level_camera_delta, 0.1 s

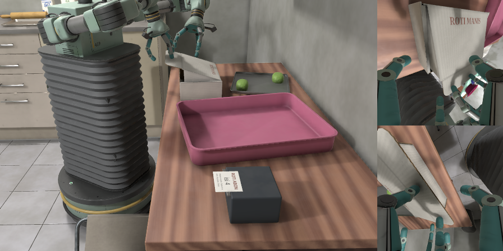R -108 394 1424, 26 97 1, -51 13 85, 91, tips 0 -54 147, 46 26 146, -47 26 147. L 1 397 1529, -21 79 -58, 55 -39 -74, 127, tips 0 71 147, 62 -36 147, -62 -36 147. Base. Camera 1347, -1 46 89, 100 2 0

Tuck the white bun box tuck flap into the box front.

R487550499500500500499t500500500i500500500m502501499 L545492487493509494505t500503500i502499500m498499500 B500500500
